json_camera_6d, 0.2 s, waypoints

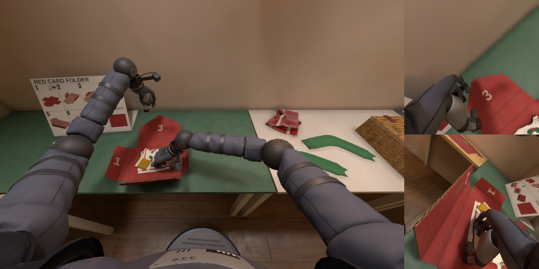R -169 159 637, -1 66 75, -100 0 -1, 20, tips 17 22 106, 17 72 107, 7 43 75, -10 40 66, -21 39 59. L -253 -121 668, -2 85 53, -7 53 -85, 24, tips 17 -20 106, 17 -74 107, 6 -43 74, -10 -40 66, -21 -39 59. Base. Camera 581, 0 -66 -75
{"right": {"position": [-0.169, 0.159, 0.637], "rotation": [0.012, 0.748, -0.663, -1.000, 0.004, -0.013], "gripper": 0.020, "thumb": [0.017, 0.022, 0.106], "index": [0.017, 0.072, 0.107], "middle": [0.007, 0.043, 0.075], "ring": [-0.010, 0.040, 0.066], "little": [-0.021, 0.039, 0.059]}, "left": {"position": [-0.253, -0.121, 0.668], "rotation": [0.998, 0.048, -0.048, -0.066, 0.525, -0.848], "gripper": 0.024, "thumb": [0.017, -0.020, 0.106], "index": [0.017, -0.074, 0.107], "middle": [0.006, -0.043, 0.074], "ring": [-0.010, -0.040, 0.066], "little": [-0.021, -0.039, 0.059]}, "base": [0.000, 0.000, 0.000]}

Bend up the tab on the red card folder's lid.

{"right": {"position": [-0.168, 0.162, 0.641], "rotation": [0.010, 0.747, -0.665, -1.000, 0.010, -0.004], "gripper": 0.023, "thumb": [0.017, 0.021, 0.107], "index": [0.016, 0.077, 0.110], "middle": [0.007, 0.043, 0.075], "ring": [-0.010, 0.040, 0.066], "little": [-0.022, 0.039, 0.059]}, "left": {"position": [-0.253, -0.122, 0.671], "rotation": [0.998, 0.048, -0.048, -0.066, 0.525, -0.849], "gripper": 0.024, "thumb": [0.017, -0.020, 0.106], "index": [0.017, -0.074, 0.107], "middle": [0.006, -0.043, 0.074], "ring": [-0.010, -0.040, 0.066], "little": [-0.021, -0.039, 0.059]}, "base": [0.000, 0.000, 0.000]}
